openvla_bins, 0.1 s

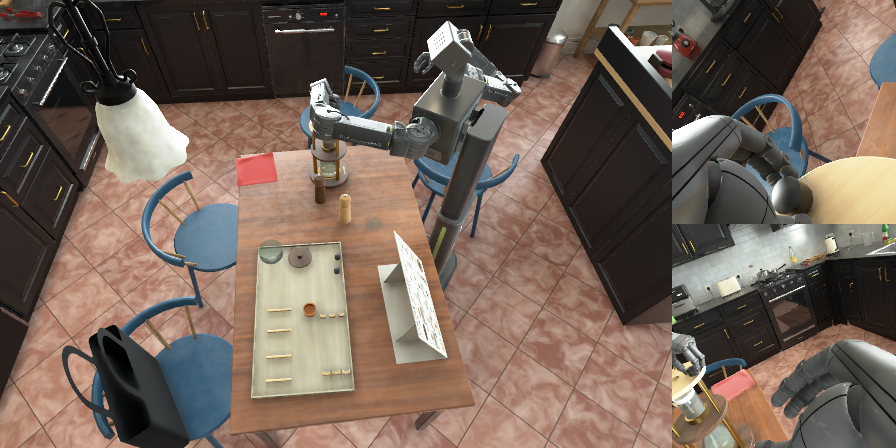R 381 -696 1810, -53 85 2, -79 -50 36, 27, tips 13 20 105, 18 59 106, 3 59 106, -11 60 102, -23 61 92. L -10 -500 1794, -1 60 80, -43 72 -54, 24, tips 12 -22 104, 20 -58 105, 6 -59 105, -9 -36 47, -18 -35 43. Base. Camera 1516, 0 -58 -81

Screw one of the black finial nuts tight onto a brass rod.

128 128 128 128 128 128 86 128 128 128 128 128 128 128 128 128 128 128 128 128 128 128 128 128 128 127 112 106 84 128 128 128 128 128 128 128 128 128 128 128 128 128 128 128 128 128 128
